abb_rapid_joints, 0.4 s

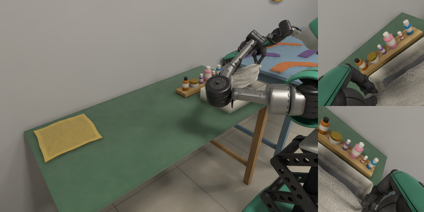R joints 84 58 -51 127 63 -97 59, 484 -179 208, 0 0 -100, 100 -2 0, 0, tips 16 33 124, 24 47 125, 6 47 125, -10 43 56, -22 41 51. L joints 94 32 -64 117 56 -104 71, 491 36 206, 1 0 -100, -100 2 -1, 0, tips 15 -46 122, 21 -59 127, 6 -62 123, -10 -43 56, -22 -42 51. Torso joints 185. Base. Camera -141 992 694, 68 -51 -53, -62 -78 -4
T_ROB_R: MoveAbsJ [84.4,57.9,-51.3,127.1,62.9,-97.5,59.0], vmax, fine, tool0;
T_ROB_R: g_MoveTo 0.0;
T_ROB_R: Set_thumb [15.8,33.2,124.3];
T_ROB_R: Set_index [23.6,46.8,124.6];
T_ROB_R: Set_middle [6.0,47.0,125.2];
T_ROB_R: Set_ring [-10.2,43.4,55.8];
T_ROB_R: Set_little [-21.8,41.5,51.0];
T_ROB_L: MoveAbsJ [93.9,31.9,-64.5,117.3,55.9,-103.6,71.4], vmax, fine, tool0;
T_ROB_L: g_MoveTo 0.2;
T_ROB_L: Set_thumb [14.7,-45.6,122.4];
T_ROB_L: Set_index [21.5,-59.1,126.5];
T_ROB_L: Set_middle [6.0,-62.5,122.8];
T_ROB_L: Set_ring [-9.9,-43.4,55.7];
T_ROB_L: Set_little [-21.9,-42.2,51.0];
Set_torso [184.9];
Set_base [0.0,0.0,0.0];

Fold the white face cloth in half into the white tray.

T_ROB_R: MoveAbsJ [83.3,58.4,-51.6,127.6,62.2,-96.5,59.2], vmax, fine, tool0;
T_ROB_R: Set_thumb [19.9,68.3,107.8];
T_ROB_R: Set_index [17.7,31.4,116.6];
T_ROB_R: Set_middle [4.1,30.3,114.4];
T_ROB_R: Set_ring [-10.4,43.7,55.6];
T_ROB_R: Set_little [-21.1,40.7,51.7];
T_ROB_L: MoveAbsJ [93.0,32.5,-64.8,118.3,55.3,-103.3,71.8], vmax, fine, tool0;
T_ROB_L: g_MoveTo 0.0;
T_ROB_L: Set_thumb [19.3,-74.2,106.4];
T_ROB_L: Set_index [19.8,-36.8,117.3];
T_ROB_L: Set_middle [5.8,-55.2,119.6];
T_ROB_L: Set_ring [-10.0,-43.7,55.5];
T_ROB_L: Set_little [-21.6,-42.2,51.1];
